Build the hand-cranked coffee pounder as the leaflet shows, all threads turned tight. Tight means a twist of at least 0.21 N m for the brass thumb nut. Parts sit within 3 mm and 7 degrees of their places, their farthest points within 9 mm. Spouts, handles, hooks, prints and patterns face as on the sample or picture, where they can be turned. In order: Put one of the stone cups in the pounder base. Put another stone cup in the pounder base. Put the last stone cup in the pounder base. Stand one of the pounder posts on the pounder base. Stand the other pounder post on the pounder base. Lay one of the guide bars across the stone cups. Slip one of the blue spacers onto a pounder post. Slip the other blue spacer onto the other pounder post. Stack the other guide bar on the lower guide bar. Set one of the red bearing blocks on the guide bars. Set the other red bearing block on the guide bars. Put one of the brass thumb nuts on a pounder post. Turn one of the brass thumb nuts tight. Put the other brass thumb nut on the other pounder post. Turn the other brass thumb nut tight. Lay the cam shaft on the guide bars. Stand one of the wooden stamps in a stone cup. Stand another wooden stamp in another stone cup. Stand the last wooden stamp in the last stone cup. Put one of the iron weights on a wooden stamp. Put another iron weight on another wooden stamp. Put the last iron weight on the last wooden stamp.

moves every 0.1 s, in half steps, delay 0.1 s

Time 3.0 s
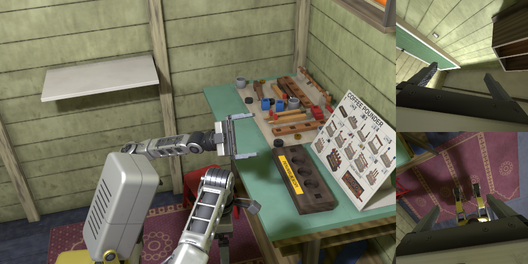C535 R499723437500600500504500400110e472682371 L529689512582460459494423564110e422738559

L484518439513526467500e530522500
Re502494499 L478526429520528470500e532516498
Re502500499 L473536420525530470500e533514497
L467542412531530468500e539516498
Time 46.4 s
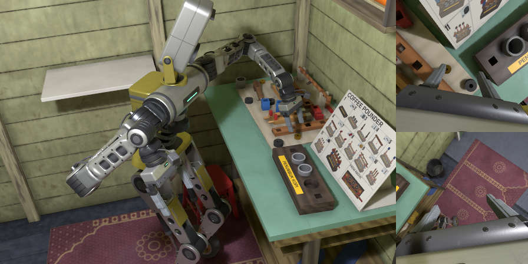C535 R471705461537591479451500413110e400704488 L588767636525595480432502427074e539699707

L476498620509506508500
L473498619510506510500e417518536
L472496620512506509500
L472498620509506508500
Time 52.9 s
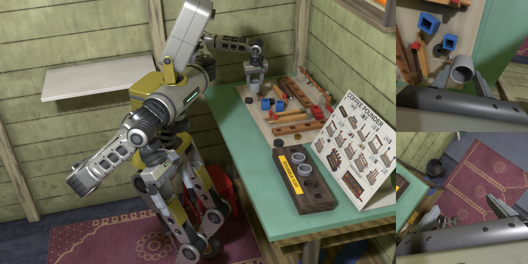C535 R471705461536591479450500413110e400704488 L553757714498598518401500490054e485697722

L528494380500528500500e581504500
L527498381498528501500
L527500381498526501500
L527500381500526500500
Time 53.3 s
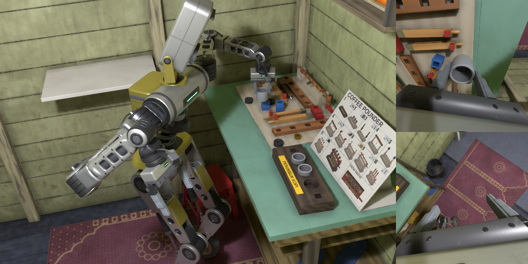C535 R471705461536591479450500413110e400704488 L559755687502598517401500512054e501698722

L528500380500528500500
L528500380497528500500
L527500381497528500500
L527498381500528500500
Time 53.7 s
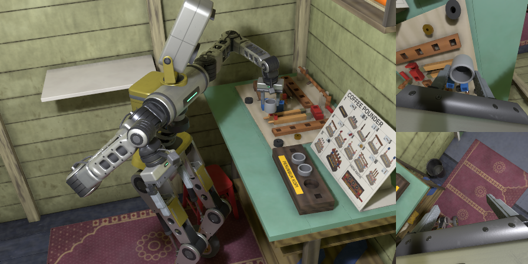C535 R471705461536591479450500413110e400704488 L565755660506598517405500532054e527698714

L527498378500528500500
L527500378499528498500e595500407
L527500381499528498500e583496401
L527502381499528498500
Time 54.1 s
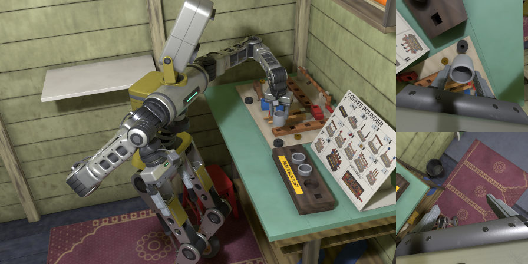C535 R471705461536591479450500413110e400703488 L571755634509598515414500551054e551699696

L527506378500528500500
L527508378500528500500
L527510381497528500500
L527510381497528500500
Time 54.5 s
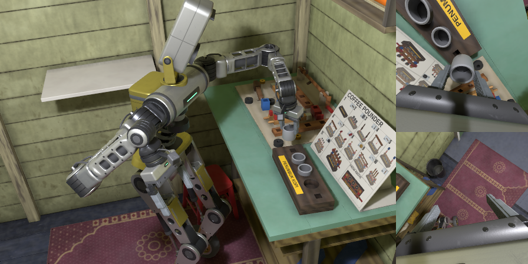C535 R471705461536591479450500413110e400704488 L577757607512598513427499568054e564700671

L527508381499528498500
L527508378499528498500
L527510381499526498500
L526512386499526498500
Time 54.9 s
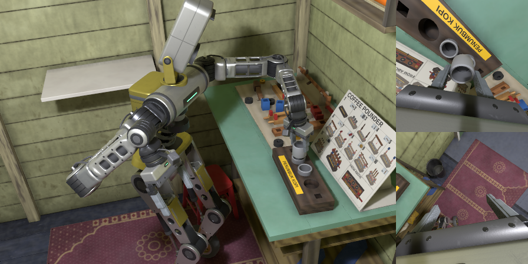C535 R471705461536591479450500413110e400704488 L583759580514598510443500582054e568702646

L525514395499524498500
L520520419500520500500
L516528445500514500500
L509532473499508498500
